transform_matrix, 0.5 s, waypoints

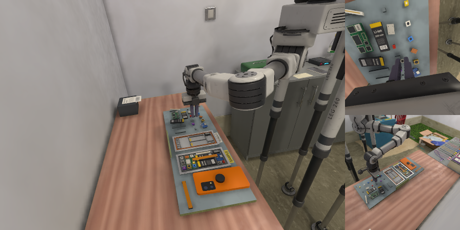R 594 -123 51, 0 0 -100, -100 -1 0, 10. Base. Camera 750 642 544, -5 -85 -53, -99 12 -11
matrix: 0.015 -1.000 0.003 0.594 -1.000 -0.015 0.001 -0.123 -0.001 -0.003 -1.000 0.051; gripper: 0.010
base: 0.000 0.000 0.000

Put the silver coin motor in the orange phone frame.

matrix: 0.027 -1.000 0.004 0.575 -1.000 -0.027 -0.001 0.018 0.001 -0.004 -1.000 0.051; gripper: 0.008
